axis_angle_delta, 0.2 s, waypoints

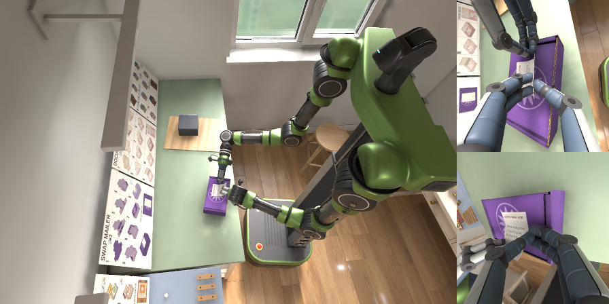R 463 -80 75, 9 58 -81, -8 -81 -58, 0, tips 0 -6 145, 12 3 146, -12 2 145. L 436 -8 92, 48 -48 -74, -81 8 -58, 0, tips 0 7 145, 12 -6 147, -12 -4 145. Base. Camera 488 546 1387, -4 -53 -85, -100 -2 6

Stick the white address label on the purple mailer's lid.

right position: 0.0 0.1 -0.2; rotation: 0.98 -0.09 0.17 0.2; thumb: 0.0 0.2 -0.1; index: 0.0 -0.1 -0.1; middle: 0.0 0.1 0.0
left position: 0.8 0.0 1.1; rotation: 0.16 0.99 0.00 3.0; thumb: 0.0 -1.0 -0.4; index: 0.0 0.9 -0.4; middle: 0.0 0.4 -0.2
base: 0.0 0.0 0.0
